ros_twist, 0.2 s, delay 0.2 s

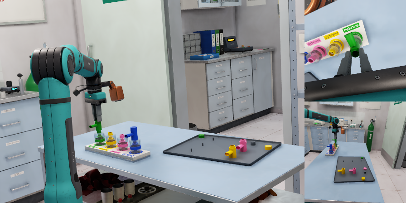R 548 351 143, 0 0 -100, 21 98 0, 19. Camera -708 -1081 530, 74 65 -17, 65 -76 -8

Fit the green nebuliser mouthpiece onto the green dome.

twist: {linear: {x: -0.004, y: -0.004, z: -0.051}, angular: {x: 0.00, y: 0.00, z: 0.00}}
gripper: {position: 0.014}
